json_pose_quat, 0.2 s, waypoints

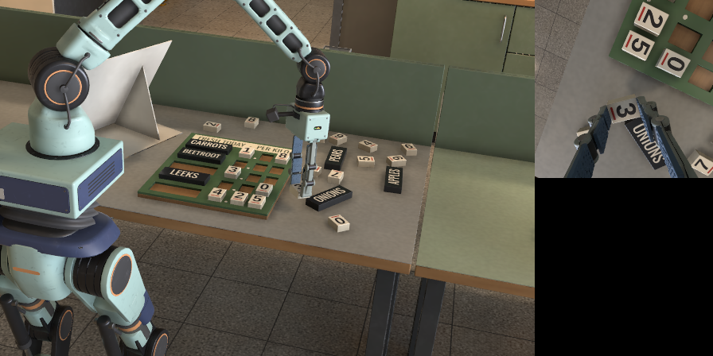R 268 -466 78, -6 0 -100, 76 65 -5, 43. Base. Camera -1235 -748 850, 87 21 -45, 26 -96 6
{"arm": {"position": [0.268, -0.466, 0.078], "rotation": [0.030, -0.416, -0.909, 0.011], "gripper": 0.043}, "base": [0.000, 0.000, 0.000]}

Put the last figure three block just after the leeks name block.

{"arm": {"position": [0.297, -0.327, 0.082], "rotation": [0.057, -0.658, -0.751, -0.005], "gripper": 0.033}, "base": [-0.001, 0.000, 0.000]}
